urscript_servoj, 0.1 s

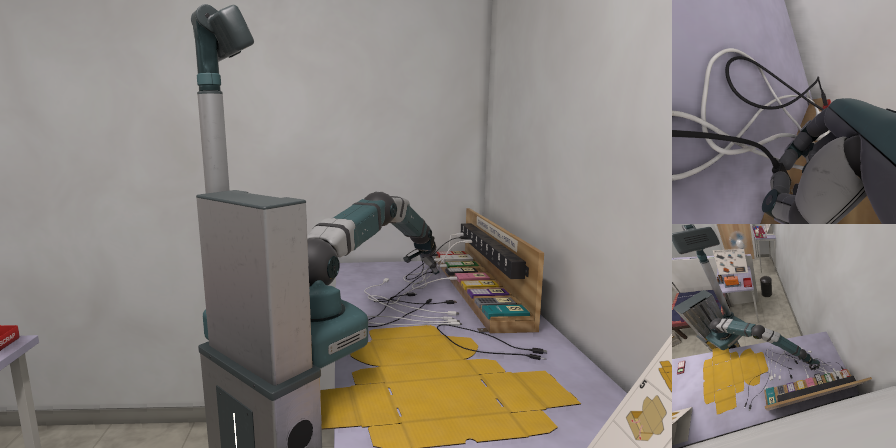R joints -15 72 46 14 -42, 846 203 40, 38 -31 -87, 68 74 3, 0, tips 18 36 106, 18 56 108, 7 45 62. Torso joints 590. Base. Camera -574 -739 580, 68 71 -20, 72 -70 -3
servoj([-0.2664, 1.2595, 0.8078, 0.2485, -0.7286])
rq_move(254)
set_thumb([0.018, 0.036, 0.106])
set_index([0.018, 0.056, 0.108])
set_middle([0.007, 0.045, 0.062])
set_torso([0.590])
set_base([0.000, 0.000, 0.0000])

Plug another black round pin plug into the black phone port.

servoj([-0.2572, 1.2772, 0.7746, 0.2608, -0.7290])
rq_move(255)
set_thumb([0.018, 0.044, 0.102])
set_index([0.020, 0.047, 0.103])
set_middle([0.007, 0.045, 0.063])
set_base([0.000, 0.000, -0.0004])
